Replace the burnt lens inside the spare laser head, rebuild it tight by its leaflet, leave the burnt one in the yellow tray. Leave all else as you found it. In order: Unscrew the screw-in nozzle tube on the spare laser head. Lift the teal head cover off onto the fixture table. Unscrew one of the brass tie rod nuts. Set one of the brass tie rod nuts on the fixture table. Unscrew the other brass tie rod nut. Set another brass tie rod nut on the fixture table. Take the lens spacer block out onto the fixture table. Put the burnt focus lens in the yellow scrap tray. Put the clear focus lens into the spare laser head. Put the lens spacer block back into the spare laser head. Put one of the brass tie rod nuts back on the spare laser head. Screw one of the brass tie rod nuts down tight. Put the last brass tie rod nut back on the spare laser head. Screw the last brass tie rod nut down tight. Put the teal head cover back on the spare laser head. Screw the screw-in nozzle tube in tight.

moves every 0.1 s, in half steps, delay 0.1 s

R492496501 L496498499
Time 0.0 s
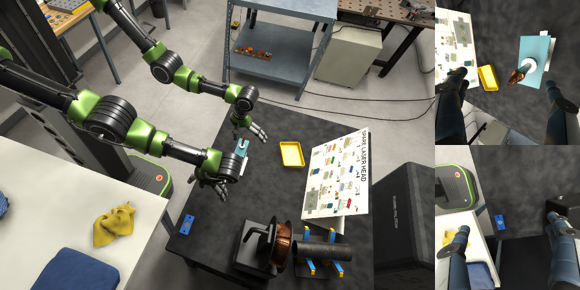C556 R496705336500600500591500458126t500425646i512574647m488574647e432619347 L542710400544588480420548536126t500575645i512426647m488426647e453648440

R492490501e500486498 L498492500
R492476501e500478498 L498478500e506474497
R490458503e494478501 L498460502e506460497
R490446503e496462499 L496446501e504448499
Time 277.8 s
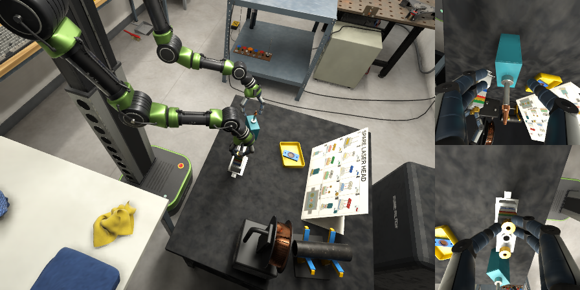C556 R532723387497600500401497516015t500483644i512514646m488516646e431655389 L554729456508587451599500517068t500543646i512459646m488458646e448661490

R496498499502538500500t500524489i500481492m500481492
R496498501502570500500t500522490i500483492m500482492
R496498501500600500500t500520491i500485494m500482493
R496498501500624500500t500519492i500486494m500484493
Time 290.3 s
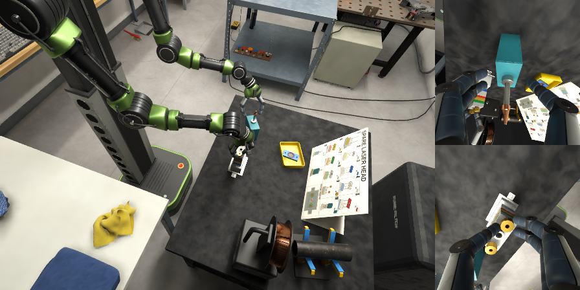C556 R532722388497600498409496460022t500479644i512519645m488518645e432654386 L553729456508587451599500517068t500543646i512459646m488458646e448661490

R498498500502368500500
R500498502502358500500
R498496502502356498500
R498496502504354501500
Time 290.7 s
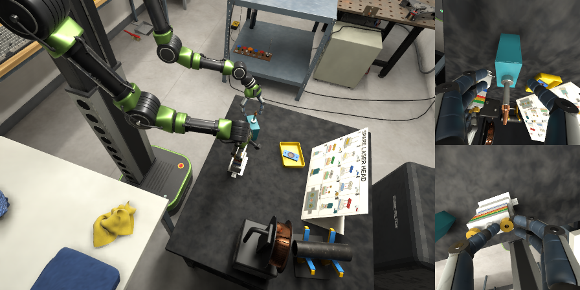C556 R532722387498600496455495411023t500479644i512519645m488519645e439651384 L554729456508587451599500517068t500543646i512459646m488458646e448661490

R496496499504354501500
R498496500502354500500
R496496499500356498500
R494496499497356494500
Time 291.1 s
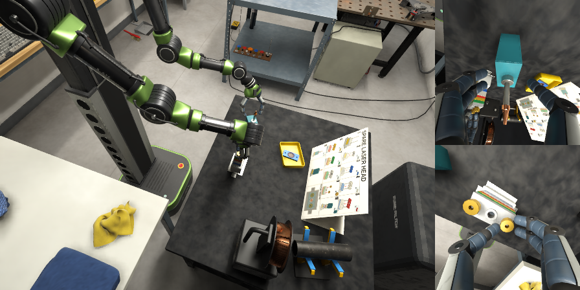C556 R532723387502600497538496407023t500479644i512519645m488519645e454640382 L553729456508587451599500517068t500543646i512459646m488458646e448661490

R492496499495354491500t500501500
R492496499493354489500
R494496499491354493500t500502500
R494496499490356497500
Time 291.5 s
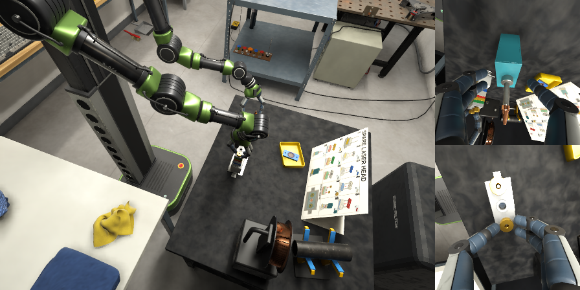C556 R532722387511599499597489478023t500479644i512519645m488519645e463632386 L553729456508587451599500517068t500543646i512459646m488458646e448661490

R496496499489356505500
R498496500491356509500
R500498500492356511500
R500498500494354511500
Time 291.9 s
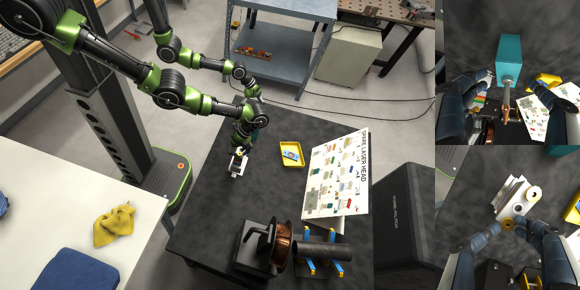C556 R532722387507600503581493558022t500480644i512519645m488519645e462632392 L554729456508587451599500517068t500543646i512459646m488458646e448661490

R498498500495354507500
R498498500495354503500
R496498499498354500500t500500499
R496498497498354498500
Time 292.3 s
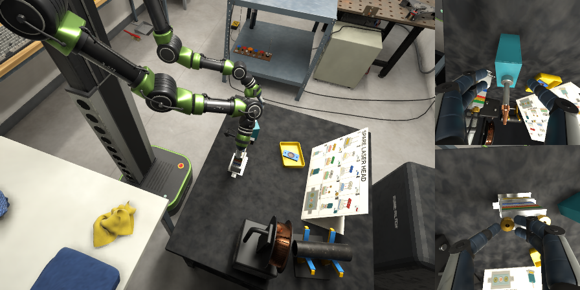C556 R532722388500600504510496599022t500480644i512519645m488519645e451643395 L553729456508587451599500517068t500543646i512459646m488458646e448661490

R496500497500354498500
R498500498501356496500
R500502500501370496500t500500501
R500502500501388496500
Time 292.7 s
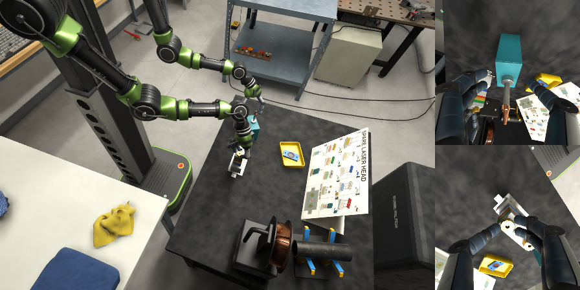C556 R532722387497600503440496580022t500480643i512519645m488519645e440650393 L553729456508587451599500517068t500543646i512459646m488458646e448661490

R500502500501412496500t500500501
R500502498501436496500
R498502500501462496500
R498500500500482498500
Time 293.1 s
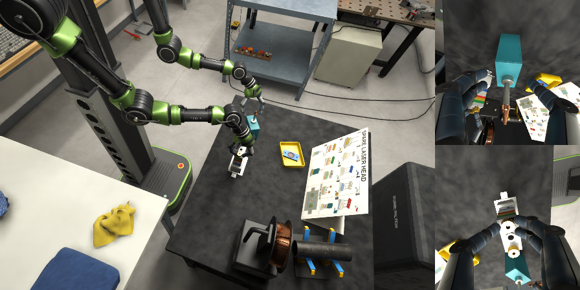C556 R532723387497600501408497539022t500480644i512519645m488519645e432654390 L553729456508587451599500517068t500543646i512459646m488458646e448661490

Rt500499500i500501500m500502500
Rt500498500i500502500
Ri500502501
Rt500498501i500502501m500502501
Rt500502501i500497501m500497501
